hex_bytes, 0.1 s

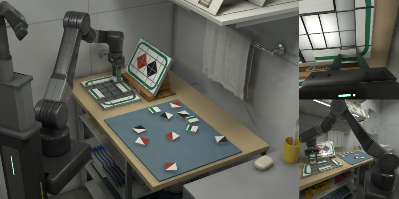R -162 1171 2289, 0 100 0, -49 0 87, 47. Base. Camera 1215, 1 50 87, 100 -2 0

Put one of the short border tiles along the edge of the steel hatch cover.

7FE7FC81A800800800A91800800800
